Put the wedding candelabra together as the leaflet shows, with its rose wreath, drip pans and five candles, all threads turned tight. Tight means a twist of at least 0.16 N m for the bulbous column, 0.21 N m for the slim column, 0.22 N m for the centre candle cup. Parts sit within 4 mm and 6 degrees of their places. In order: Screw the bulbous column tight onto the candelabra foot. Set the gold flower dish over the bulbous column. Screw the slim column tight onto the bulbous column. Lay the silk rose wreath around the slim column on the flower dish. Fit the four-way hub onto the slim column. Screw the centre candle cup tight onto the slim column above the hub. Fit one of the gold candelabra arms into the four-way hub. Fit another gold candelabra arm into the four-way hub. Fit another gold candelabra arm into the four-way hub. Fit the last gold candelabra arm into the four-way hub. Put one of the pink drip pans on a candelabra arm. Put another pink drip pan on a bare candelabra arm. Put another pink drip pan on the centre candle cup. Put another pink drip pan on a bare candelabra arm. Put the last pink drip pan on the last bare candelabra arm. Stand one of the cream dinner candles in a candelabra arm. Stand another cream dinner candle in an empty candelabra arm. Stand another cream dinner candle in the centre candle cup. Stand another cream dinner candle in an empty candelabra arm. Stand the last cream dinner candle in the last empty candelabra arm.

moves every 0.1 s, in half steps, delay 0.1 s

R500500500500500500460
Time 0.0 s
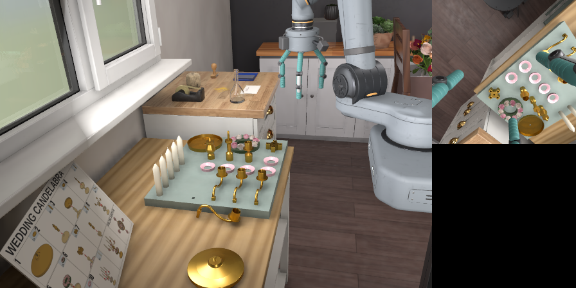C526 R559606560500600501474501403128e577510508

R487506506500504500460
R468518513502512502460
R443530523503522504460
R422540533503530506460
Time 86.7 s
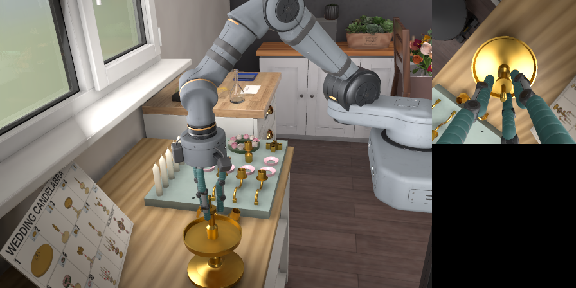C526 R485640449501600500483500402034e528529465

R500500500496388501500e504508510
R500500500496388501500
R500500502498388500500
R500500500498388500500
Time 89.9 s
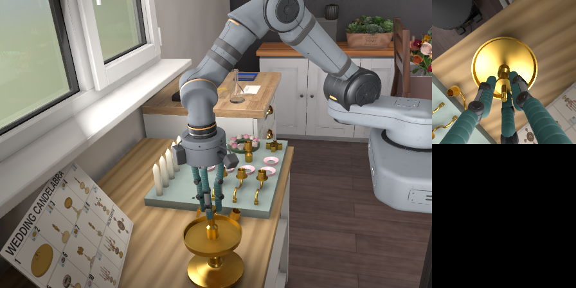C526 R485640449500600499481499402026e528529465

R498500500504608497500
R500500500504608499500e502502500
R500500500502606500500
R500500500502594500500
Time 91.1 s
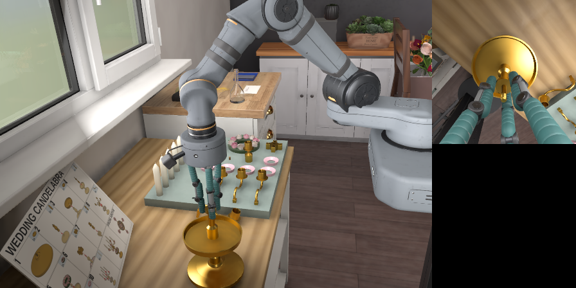C526 R485640449501600499406501533026e527528464

hold
hold
R500500500500502500532
hold
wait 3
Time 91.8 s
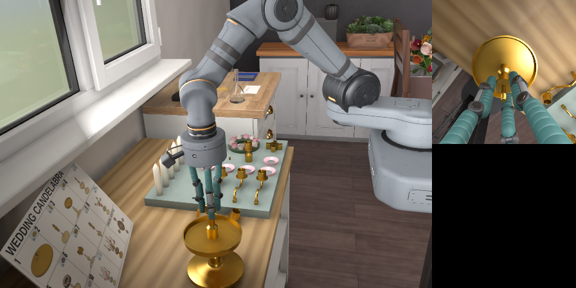C526 R485640449501600500407501537026e527528464

hold
hold
hold
hold
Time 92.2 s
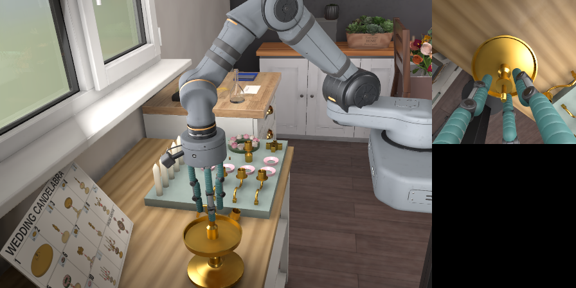C526 R485640449501600500407501537046e527528464

hold
R500496500
R500476500
R500454502
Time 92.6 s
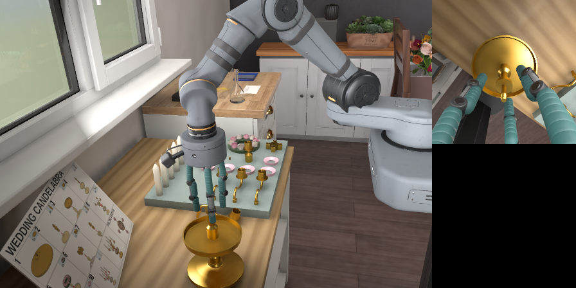C526 R485640449501600500407501537059e527528464

R506436513
R515434532
R529464568502502500500
R542500599502502502500
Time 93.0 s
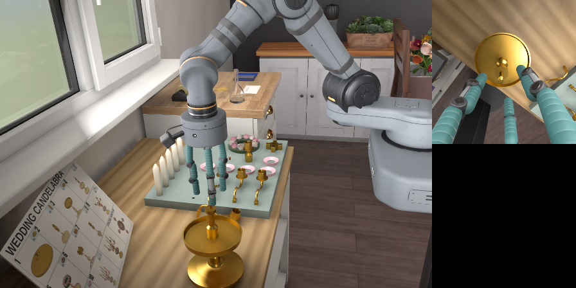C526 R487627452500600500407500537059e534522468

R550518614502502502500
R552520613500502502500
R550520610500502502500
R550518610502502502500
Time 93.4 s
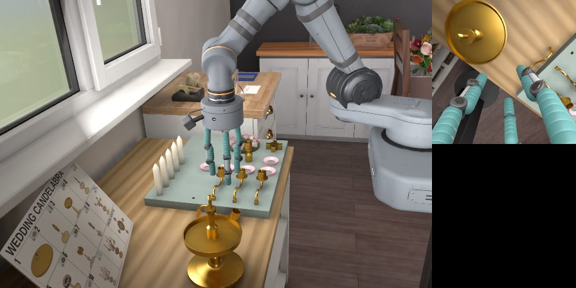C526 R497629475498600500408498538059e543518481

R548518612502502502500
R546520612502502502500
R544520613502504502500
R542520613502504502500
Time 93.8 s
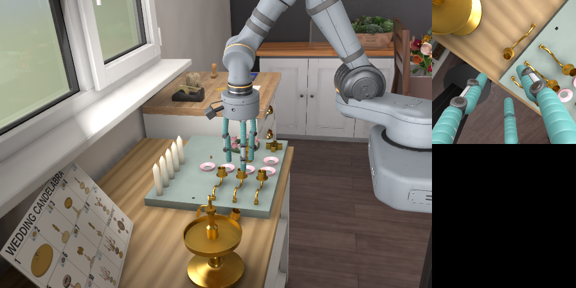C526 R507633500496600501408496540059e550517495

R536520616502502502500e525512569
R533518616503502504500
R529518617
R525520618503502504500
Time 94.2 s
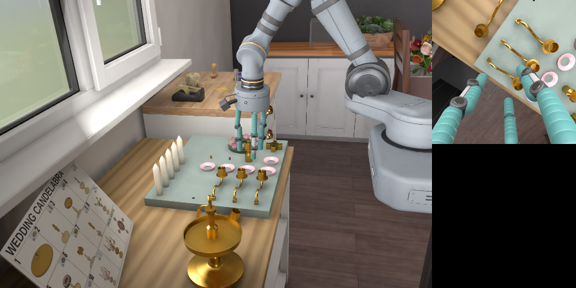C526 R516638525495600502409494541059e555519510

R519520619
R517520621503502504500
R513520621503502504500
R509518620505502503500
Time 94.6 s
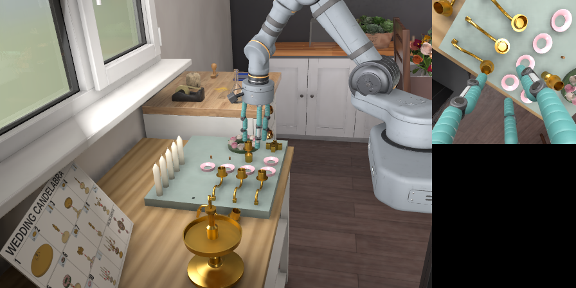C526 R521642552493600503410492542059e558525526

R505518621505502503500
R505520621503502504500
R505520623503504506500
R505520623
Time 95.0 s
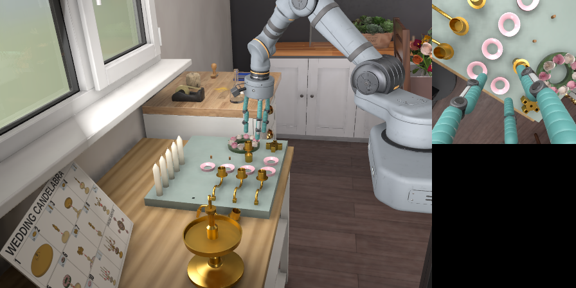C526 R523646578491600504410490543059e560535542

R505520621505502503500
R502526615505502505500
R501548583
R500566549
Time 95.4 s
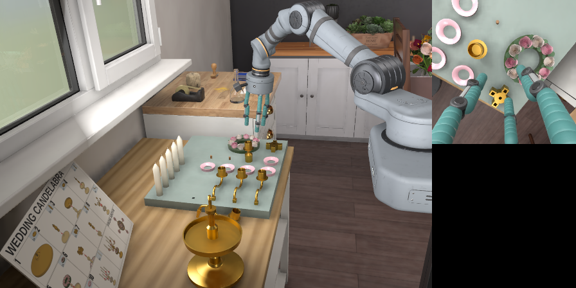C526 R525651604489599505412488545059e561551556

R495560519
R495542505
R496522499
hold
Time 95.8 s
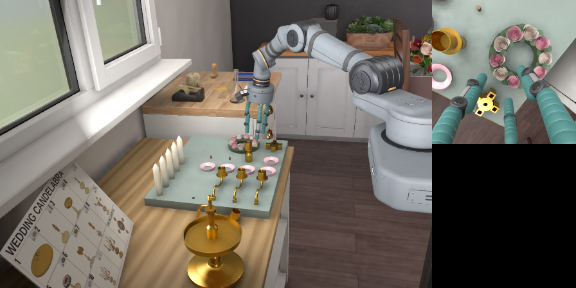C526 R525664611488599506412487545059e560564561

hold
hold
R498520500
R498538500500502500500
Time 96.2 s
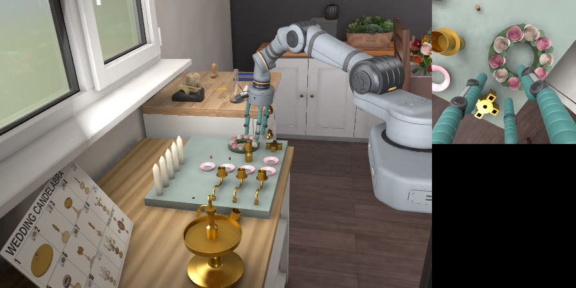C526 R525664610488599507412486545059e560564560

R500542500
R500534500
R500518500
R500504500
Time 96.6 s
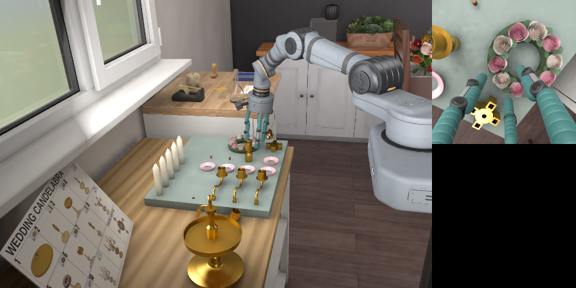C526 R525673610488599506412486546059e559570561

R500500500
hold
R500500500500500500475
hold
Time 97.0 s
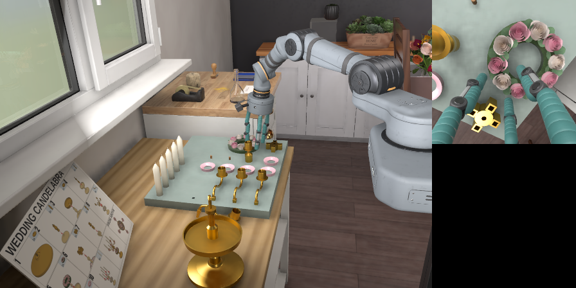C526 R525673610488599507412486546059e559570561

hold
hold
hold
hold
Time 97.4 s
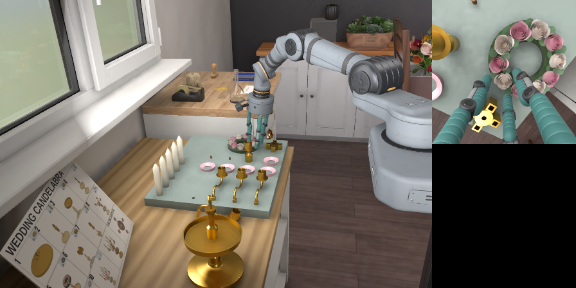C526 R525673610488599507412486546041e559570561

hold
hold
R500496500500500500504
R500478500
R500452500
